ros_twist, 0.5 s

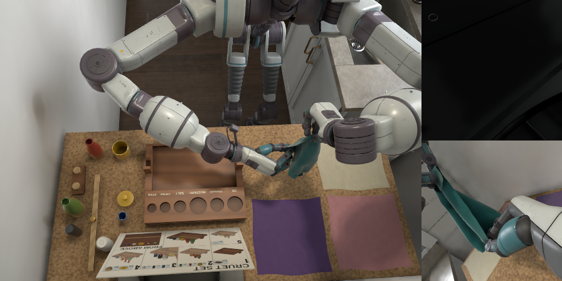R 579 1 191, -47 84 -27, 88 48 -1, 0, tips 21 48 154, 30 64 155, 6 61 155. L 604 29 372, 0 -1 -100, 99 12 0, 0, tips 22 -50 151, 30 -69 153, 6 -68 153. Base. Camera 992 -303 1214, -40 4 -91, 3 100 3

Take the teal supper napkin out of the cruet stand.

right_twist: {linear: {x: 0.001, y: -0.013, z: 0.009}, angular: {x: -0.10, y: -0.06, z: -0.05}}
right_gripper: {position: 0.000}
right_thumb: {thumb_x: 0.000, thumb_y: 0.000, thumb_z: 0.000}
right_index: {index_x: 0.000, index_y: 0.000, index_z: 0.000}
right_middle: {middle_x: 0.000, middle_y: 0.000, middle_z: 0.000}
left_twist: {linear: {x: 0.001, y: 0.008, z: -0.003}, angular: {x: 0.00, y: 0.00, z: 0.31}}
left_gripper: {position: 0.000}
left_thumb: {thumb_x: 0.000, thumb_y: 0.000, thumb_z: 0.000}
left_index: {index_x: 0.000, index_y: 0.000, index_z: 0.000}
left_middle: {middle_x: 0.000, middle_y: 0.000, middle_z: 0.000}
cmd_vel: {linear: {x: 0.000, y: 0.000}, angular: {z: 0.000}}
